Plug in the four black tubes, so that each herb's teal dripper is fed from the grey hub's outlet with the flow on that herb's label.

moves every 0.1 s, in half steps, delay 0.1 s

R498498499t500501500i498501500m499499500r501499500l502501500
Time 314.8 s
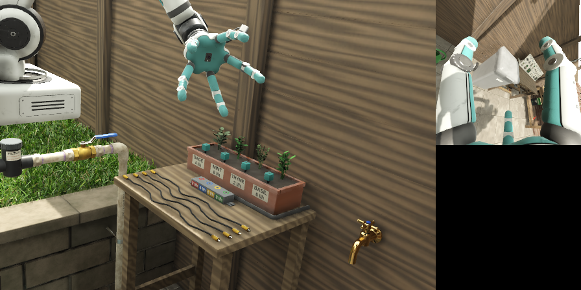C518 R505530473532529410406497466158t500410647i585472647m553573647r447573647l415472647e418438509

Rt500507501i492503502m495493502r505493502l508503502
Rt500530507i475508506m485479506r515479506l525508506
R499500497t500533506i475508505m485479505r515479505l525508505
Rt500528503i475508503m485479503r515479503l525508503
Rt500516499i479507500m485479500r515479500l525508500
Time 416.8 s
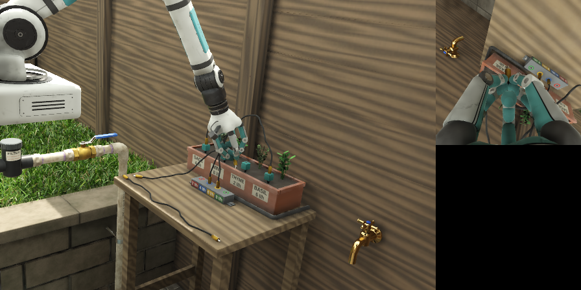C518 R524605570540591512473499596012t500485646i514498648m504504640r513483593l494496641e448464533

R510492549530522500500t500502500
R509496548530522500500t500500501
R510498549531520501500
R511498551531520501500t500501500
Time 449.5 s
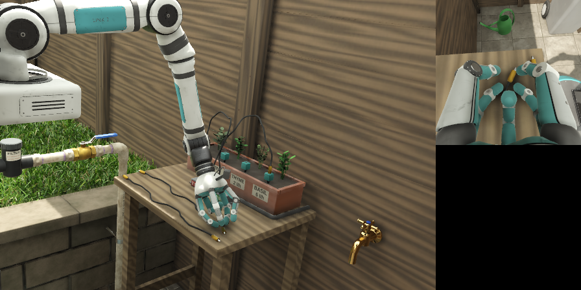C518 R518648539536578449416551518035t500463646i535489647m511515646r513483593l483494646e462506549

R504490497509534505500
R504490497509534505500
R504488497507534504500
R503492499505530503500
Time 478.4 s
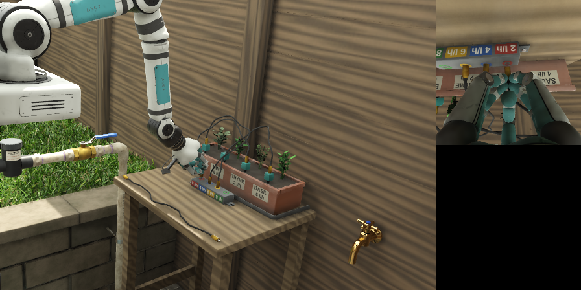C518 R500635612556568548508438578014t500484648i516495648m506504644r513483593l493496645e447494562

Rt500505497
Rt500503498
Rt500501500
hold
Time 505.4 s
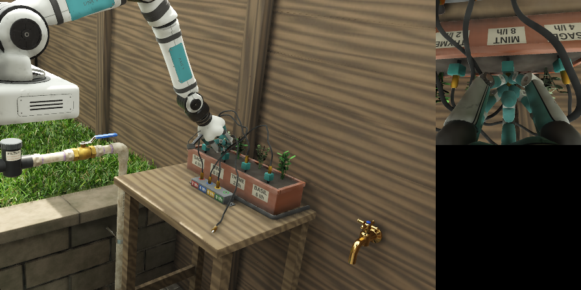C518 R519618625554572544511442581014t500486647i513496647m501511642r513483593l491502642e447487559

hold
Rt500501499i498498499
Rt500502498i496497499
Rt500503497i494496498
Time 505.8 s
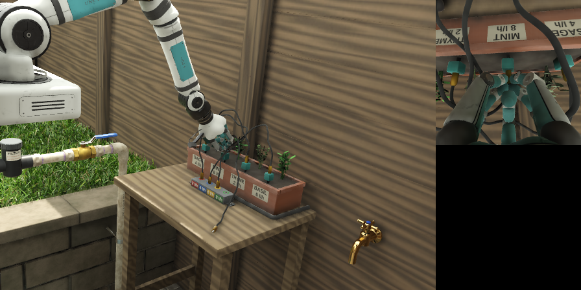C518 R520616625553572544511442581013t500485647i515497647m504506641r513483593l494498642e447486558

Rt500501497i497496498m491487489l516506490
R496510495496500503500t500484497i510495500m507509501l489497505
Ri510496500
Rt500478501i511499500m507509502l489495505
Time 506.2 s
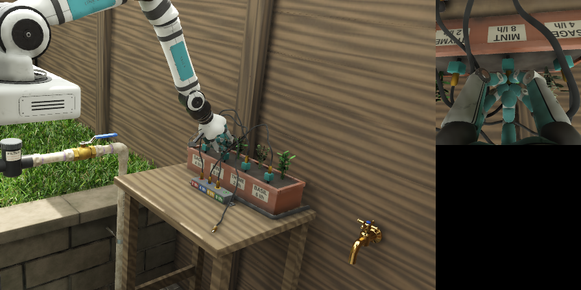C518 R519617625553573543512443582016t500482644i516493646m505508642r513483593l493499642e446486558

R499502497t500487502i512498499m503504503l494497502
Rt500494503i513497500m501501504
Ri513496501
Rt500501501i506498501
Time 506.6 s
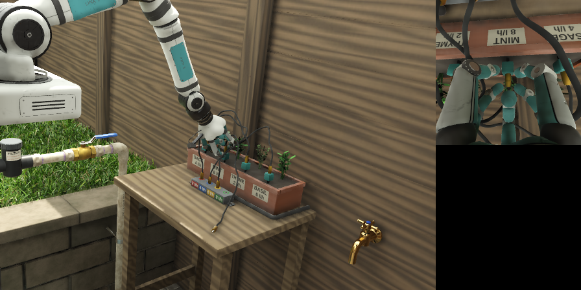C518 R519618625552574543512444582036t500462646i530490646m511516645r513483593l483495646e446486558

Ri501500500
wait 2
R486470484
R470442471499500502500
R462422460
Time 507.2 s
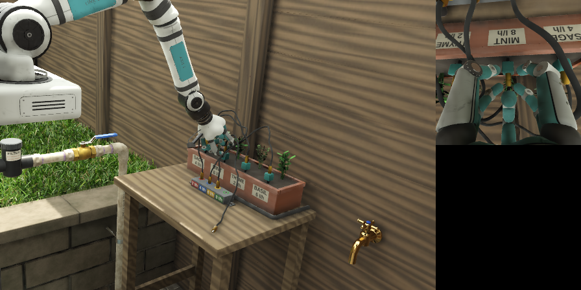C518 R518616624552574543512444582035t500463647i535489646m511515646r513483593l482495646e446484557

R462418453497498501500
R467424442490492506500
R475438432483486511500
R486458429476484512500
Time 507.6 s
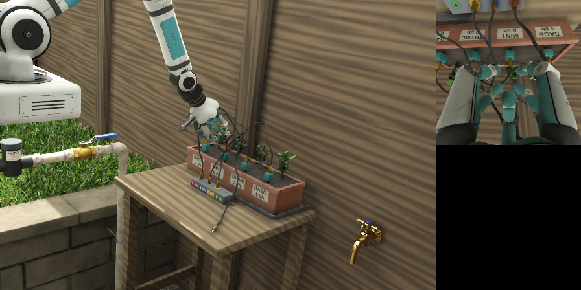C518 R511601616551575542511446583035t500463647i535489646m511515646r513483593l482494646e439466549

R494476431473482513500
R499490434472480515500
R503500431472482515500
R504508432470484514500
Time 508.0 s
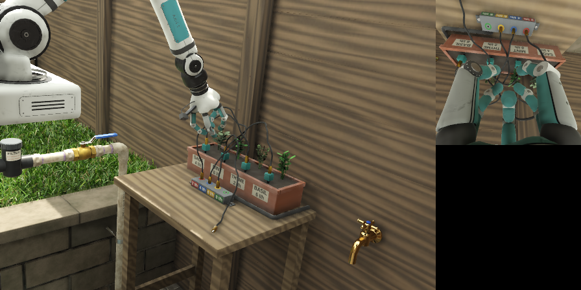C518 R507594602539586533504462592035t500463647i535489646m511515646r513483593l482494646e437458540

R505512435470484514500
R508516434470484514500
R508520434469484515500
R510524435469484515500
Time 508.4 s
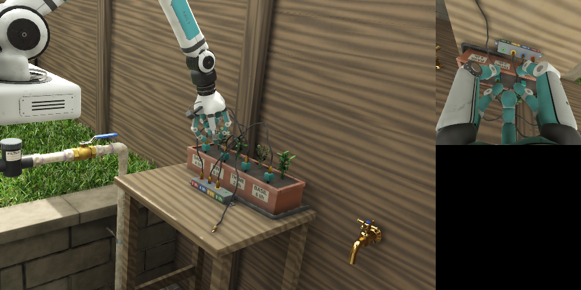C518 R508597586525596516493486599035t500463647i535489646m511515646r513483593l482494646e440459537

R509530437471486516500
R509534437471488516500
R509536437469488515500
R509540437469488515500
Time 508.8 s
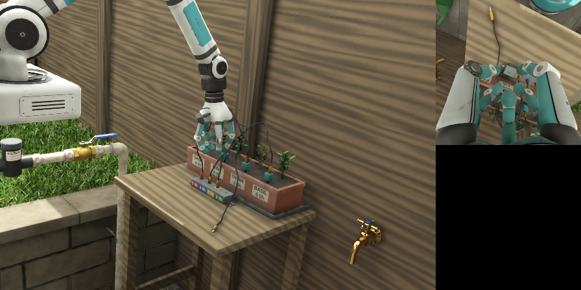C518 R510604571512599496483506598035t500463647i535489646m511515646r513483593l482494646e446464537

R510544438471488516500
R510548438470488518500
R510554438470490518500
R510562438471490516500
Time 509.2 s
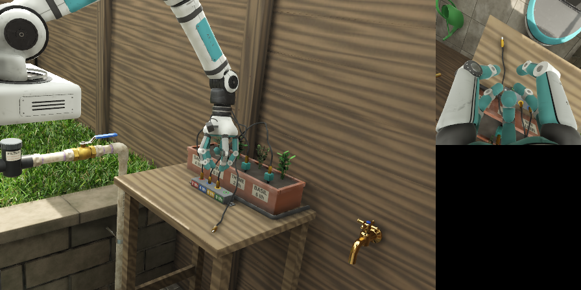C518 R512613557501597474472525593035t500463647i535489646m511515646r513483593l482494646e454475539

R509568439471490516500
R509578444471490516500
R508586450474490515500
R504578466484494509500
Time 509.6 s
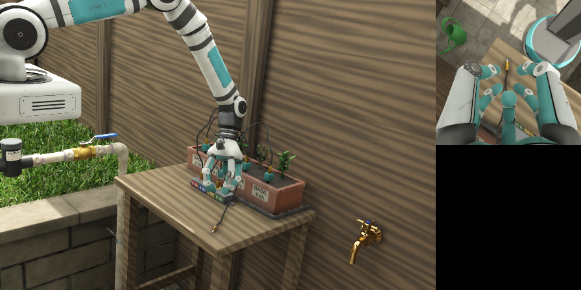C518 R514628544491588454461540583035t500463647i535489646m511515646r513483593l482494646e463494541

R502558483494498503500
R499530493
hold
hold
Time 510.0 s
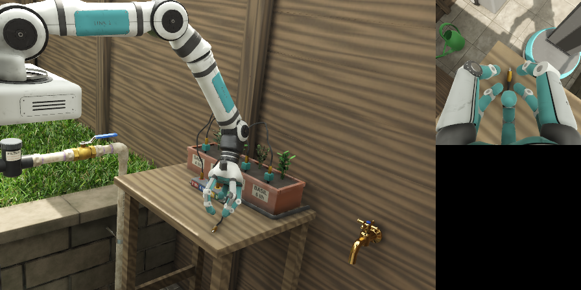C518 R515641539488584447457544579035t500463647i535489646m511515646r513483593l482494646e466509542

hold
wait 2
R497498501
hold
hold
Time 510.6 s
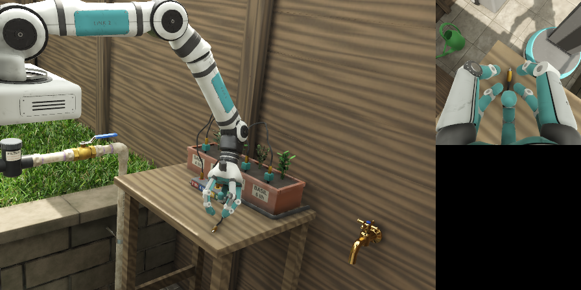C518 R515641539489584447457544579035t500463647i535489646m511515646r513483593l482494646e466508542

hold
R500516500500512500500
R500532500500520500500
R500538500500514500500
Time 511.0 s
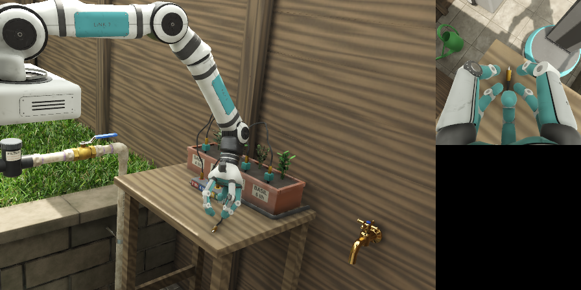C518 R515643540486584448461544581035t500463647i535489646m511515646r513483593l482494646e467510542

R500532500
R499524497500500500500
R499518497
R498512499
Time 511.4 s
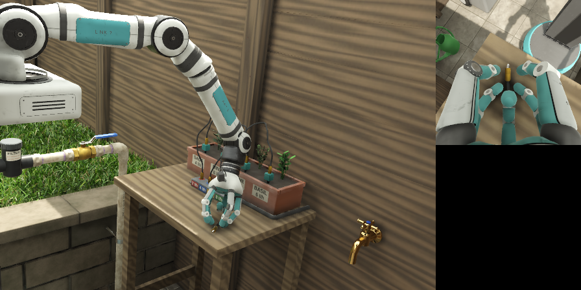C518 R515650540483584448465544582035t500463647i535489646m511515646r513483593l482494646e467519542

R496510498
Rm498503502l498502502
R497508496m497505503l496505503
Rm495508504l494507504
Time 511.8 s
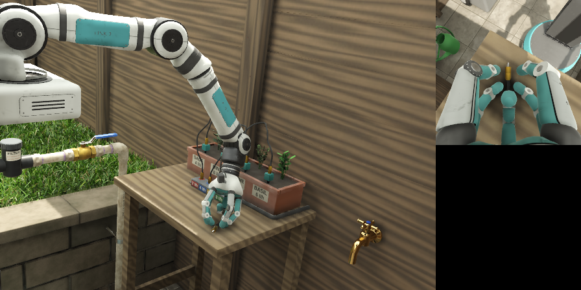C518 R515651540484584448465544582034t500463647i535489646m512512646r513483593l485492646e467520542

Rm494511504l491509504
Rm487496499l508511499
Rm483486487l519512487
hold
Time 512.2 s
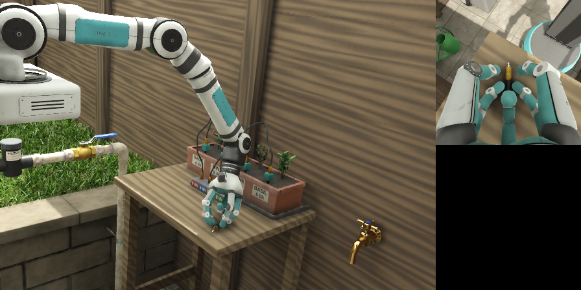C518 R515651540484584448465544582030t500463647i535489646m507509646r513483593l489496647e467520542

Rm491493492l509506492
Rl508506494
Rm491494494l508506494
Rm492494495l508505495
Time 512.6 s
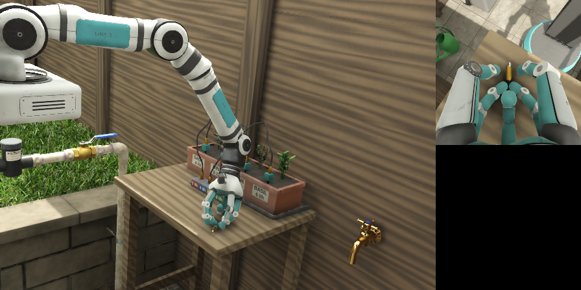C518 R515651540484584448465544582029t500463647i535489646m507506643r513483593l492496644e467521542

hold
hold
hold
R497494496
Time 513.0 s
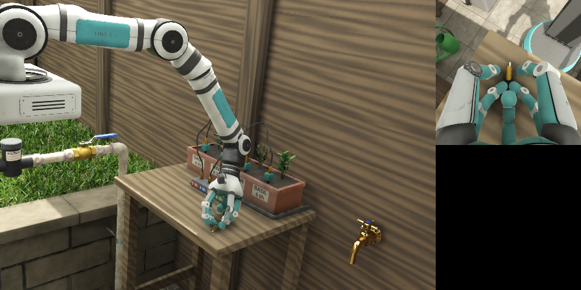C518 R515652540484584448465544582029t500463647i535489646m507506643r513483593l492495644e467521542

R497486496
R499474497
R499462497
R498464499
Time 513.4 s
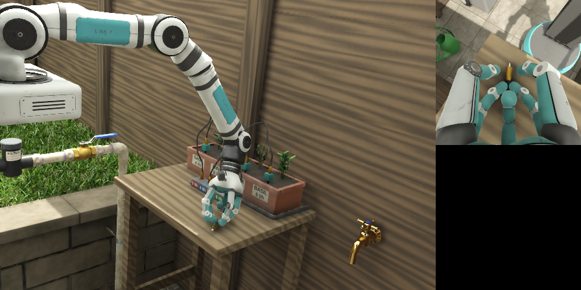C518 R515648540484584448464544582029t500463647i535489646m506506644r513483593l492496644e467518542

R498480499
R498494499
hold
hold
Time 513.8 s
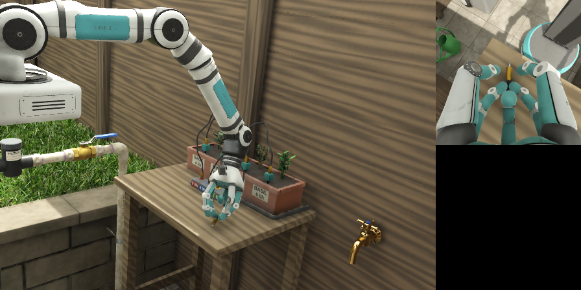C518 R515644540484584448464544582029t500463647i535489646m506506644r513483593l492496644e467514542

hold
Rt500515500i489503501m490488489l515507489
Rt500518501i490503502m487484485l519508485
Rt500520500i490503502
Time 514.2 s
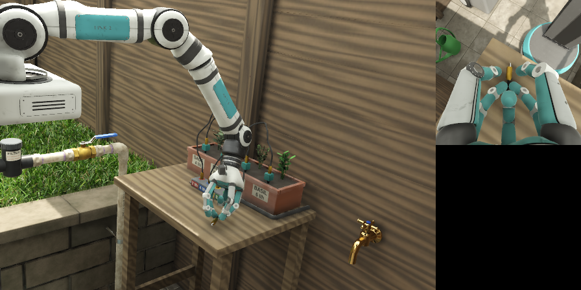C518 R515644540483584448464544582023t500471647i531490647m507505644r513483593l493495644e467514542

Ri489504500m486485485l518509485
Rt500506499i487504498m485486485l518510485
hold
hold
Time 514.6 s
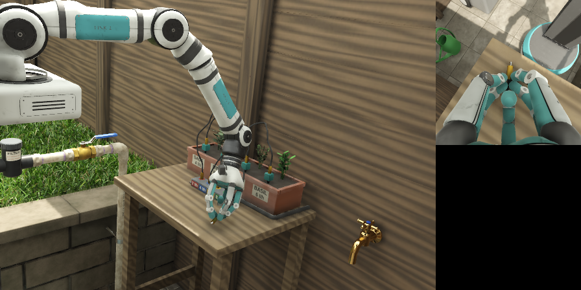C518 R515644540483584448464544582015t500483648i518494648m508504643r513483593l494494643e467514542

Ri494502499
Ri496501499
hold
hold
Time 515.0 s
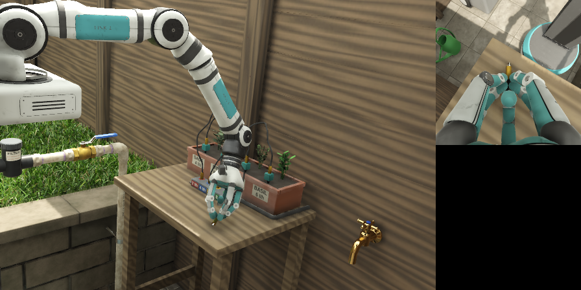C518 R515644540483584448464544582015t500483648i516495648m507504643r513483593l494494643e467514542

hold
R499474502508502493500
R497450505516506486500
R494442511524508481500
